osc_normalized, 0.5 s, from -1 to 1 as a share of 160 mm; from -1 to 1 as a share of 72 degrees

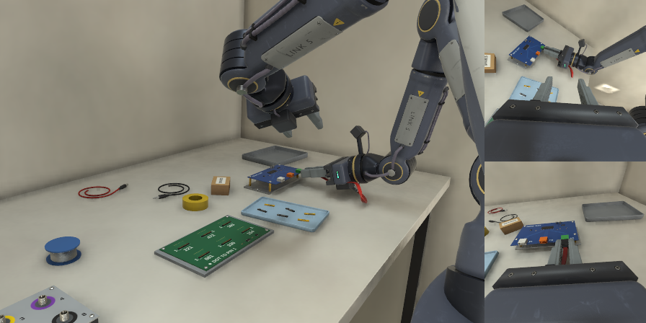R 466 -467 832, 95 -15 -27, -16 -99 -1, 13. L 411 -228 996, -12 -84 -53, -93 -9 36, 50. Base. Camera 181 470 1131, 43 -86 -27, -89 -46 3

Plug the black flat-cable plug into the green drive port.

[0.001, 0.002, 0.001, -0.006, -0.002, -0.001, 0.46, -0.002, 0.001, 0.002, 0.000, 0.000, 0.000, 0.09, -0.001, 0.001, -0.001]
